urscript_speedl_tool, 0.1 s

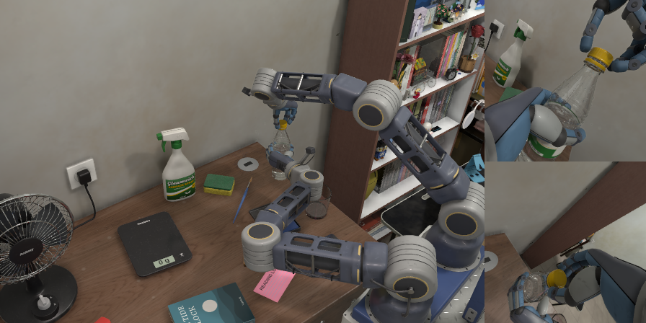R 144 999 1394, -1 100 0, 70 1 72, 31, tips 13 17 104, 20 60 105, 4 60 105, -8 37 47. L 147 1109 1415, 15 12 98, 99 0 -15, 36, tips 14 -11 104, 17 -60 104, 4 -59 106, -10 -62 102. Camera 1263, 1 64 77, 100 -2 0

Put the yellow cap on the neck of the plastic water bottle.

speedl(in_tool([0.000, 0.000, 0.000, 0.00, 0.00, 0.00]), a=5) # right
rq_move(108) # right
set_thumb([0.000, 0.000, 0.000]) # right
set_index([0.000, 0.000, 0.000]) # right
set_middle([0.000, 0.000, 0.000]) # right
set_ring([0.000, -0.006, 0.017]) # right
speedl(in_tool([0.000, 0.000, 0.000, 0.00, 0.00, 0.00]), a=5) # left
rq_move(188) # left
set_thumb([0.000, 0.000, 0.000]) # left
set_index([0.000, 0.000, 0.000]) # left
set_middle([0.000, 0.000, 0.000]) # left
set_ring([0.000, 0.000, 0.000]) # left
